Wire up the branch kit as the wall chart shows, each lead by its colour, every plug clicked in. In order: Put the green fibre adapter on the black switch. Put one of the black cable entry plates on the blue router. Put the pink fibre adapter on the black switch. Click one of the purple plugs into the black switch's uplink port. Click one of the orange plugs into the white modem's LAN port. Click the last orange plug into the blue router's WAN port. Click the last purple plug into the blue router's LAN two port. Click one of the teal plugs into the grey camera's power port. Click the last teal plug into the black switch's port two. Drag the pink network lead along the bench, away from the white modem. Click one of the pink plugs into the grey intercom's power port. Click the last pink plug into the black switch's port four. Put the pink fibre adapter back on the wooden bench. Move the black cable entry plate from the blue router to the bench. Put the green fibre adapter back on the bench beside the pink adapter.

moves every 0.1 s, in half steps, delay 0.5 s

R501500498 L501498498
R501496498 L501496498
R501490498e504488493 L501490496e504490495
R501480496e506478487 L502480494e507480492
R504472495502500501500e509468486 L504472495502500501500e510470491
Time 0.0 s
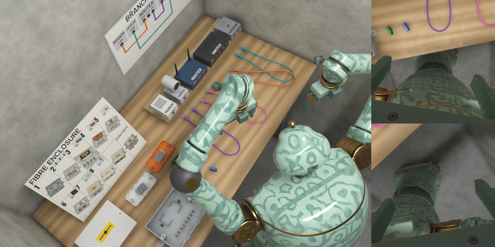C563 R589767393500600499587500550110e650749409 L511749366500600499587500549110e473726315

R503466497e510462484 L503466497e510462489
R501458498e508454482 L501458498e515456488
R501452496e507450479 L501452498e519454487
R501448496e505448479 L501448498e522452486
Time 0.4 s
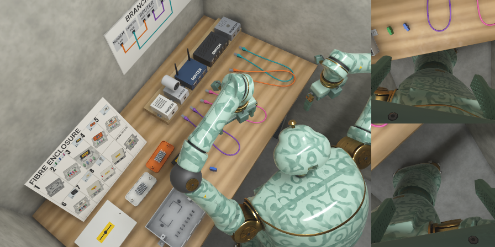C563 R589765393500600499587500550110e650748409 L511748366500600499587500549110e473725314

R501450498e506450481 L502448494502500501500e518452483
R500454500e506450481 L506446487504500501500e516450478
R501454498e506452483 L511440480506500502500e518448472
R501454498e505452485 L514440477506500502500e516448472
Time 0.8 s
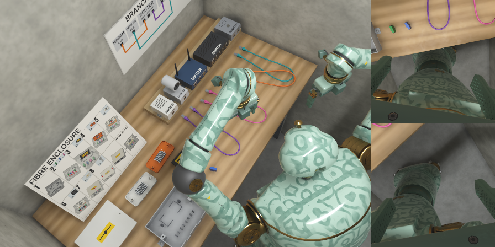C563 R590757392500600500587500550110e652739405 L512739365500600500587500549110e476717311

R501456498e505452485 L515440475505500504500e516448472
R500456500e505452485 L512442477505500504500e515448474
R500456500e505452485 L512442477505500504500e515450474
R500454500e503452484 L512442477e515450474
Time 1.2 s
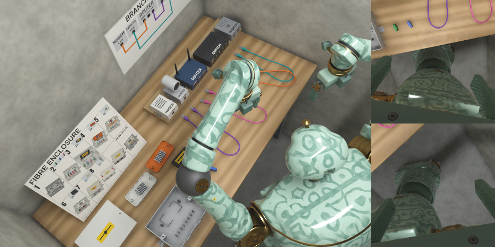C563 R590746392500600500587500549110e653728400 L513727363499600502587500550110e480706307

R500454500e503452486 L512440477504500501500e515448474
R500454500e503450484 L512440479505500504500e515450475
R500456500e505446479 L512442479505500504500e515450475
R501456498e506442475 L512442479503500503500e515450475
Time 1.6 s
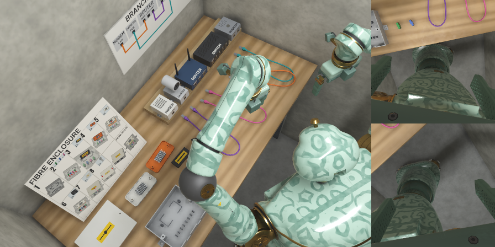C563 R590736392500600500587500549110e654717397 L516714358497600506587500550110e484694301

R501454498e507440473 L511442480504500501500e512450479
R500456500e507438473 L511444480504500501500e511452480
R500458500e507434467 L510446482503500503500e510454482
R501454498e507428460 L510446482503500503500e511452480
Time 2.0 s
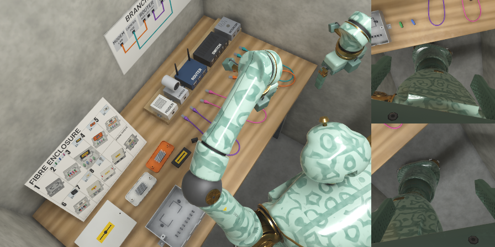C563 R590727392500600500587500549110e654706394 L518701354495599510587500550110e487683296

R504450495e509430461 L510444482504500501500e512450479
R505448491504500501500e508440469 L510444482504500501500e512452479
R506448489e509448480 L508448484e508454484
R506446489503500503500e508452484 L508448484501500503500e508454482
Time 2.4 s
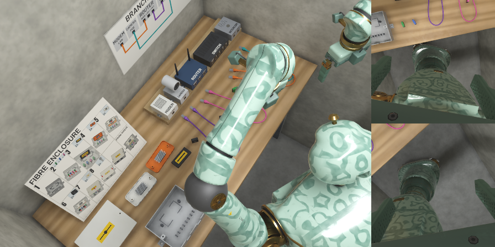C563 R590717392500600500587500549110e656693388 L521689350494599512587499550110e490672291

R506448489e510454484 L507448486503500503500e510454484
R508450488502500501500e509454486 L509450486e506456487
R506454489502500501500e508456490 L508456488502500501500e501458492
R503464492502500501500e508462494 L505464491e496464494
